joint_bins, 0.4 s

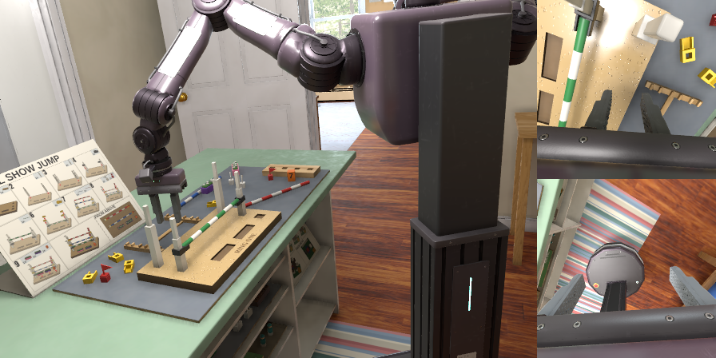R joints 122 36 -106 113 -84 25 165, 420 -135 1099, 0 0 -100, 0 -100 0, 110. L joints 132 39 104 106 41 19 103, 132 617 937, 0 0 -100, 30 95 0, 37. Torso joints 765. Base. Camera -910 472 1379, 93 -10 -34, -15 -98 -11

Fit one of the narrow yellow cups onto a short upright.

128 128 128 128 128 128 128 255 140 186 132 42 115 167 185 85 128 128 128 128
